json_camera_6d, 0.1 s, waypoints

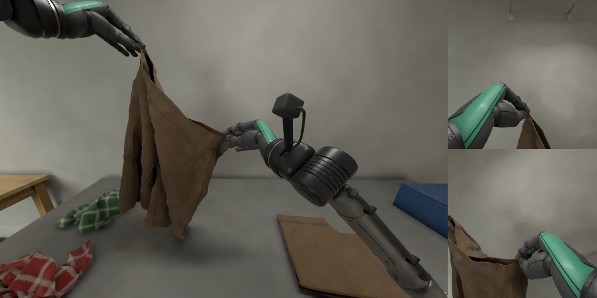R 9 -28 374, -82 7 57, 40 -64 66, 0, tips 13 50 120, 23 55 126, 4 59 126, -12 50 121, -28 51 109. L -217 -259 377, 60 23 77, 9 93 -34, 0, tips 13 -46 124, 22 -49 125, 8 -52 126, -12 -47 122, -28 -49 109. Base. Head 0 8. Camera 489, 0 -95 -32
{"right": {"position": [0.009, -0.028, 0.374], "rotation": [-0.415, -0.765, -0.492, 0.401, -0.639, 0.656], "gripper": 0.000, "thumb": [0.013, 0.050, 0.120], "index": [0.023, 0.055, 0.126], "middle": [0.004, 0.059, 0.126], "ring": [-0.012, 0.050, 0.121], "little": [-0.028, 0.051, 0.109]}, "left": {"position": [-0.217, -0.259, 0.377], "rotation": [0.798, -0.273, -0.538, 0.088, 0.935, -0.345], "gripper": 0.000, "thumb": [0.013, -0.046, 0.124], "index": [0.022, -0.049, 0.125], "middle": [0.008, -0.052, 0.126], "ring": [-0.012, -0.047, 0.122], "little": [-0.028, -0.049, 0.109]}, "base": [0.000, 0.000, 0.000], "head": [0.001, 0.139]}

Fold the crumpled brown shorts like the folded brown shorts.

{"right": {"position": [0.028, -0.055, 0.379], "rotation": [-0.505, -0.659, -0.557, 0.331, -0.744, 0.581], "gripper": 0.000, "thumb": [0.019, 0.074, 0.105], "index": [0.020, 0.035, 0.116], "middle": [0.005, 0.046, 0.120], "ring": [-0.012, 0.050, 0.121], "little": [-0.028, 0.051, 0.109]}, "left": {"position": [-0.225, -0.256, 0.383], "rotation": [0.801, -0.250, -0.544, 0.068, 0.941, -0.332], "gripper": 0.000, "thumb": [0.020, -0.081, 0.103], "index": [0.018, -0.026, 0.113], "middle": [0.005, -0.039, 0.119], "ring": [-0.012, -0.047, 0.122], "little": [-0.028, -0.049, 0.109]}, "base": [0.000, 0.000, 0.000], "head": [0.003, 0.151]}
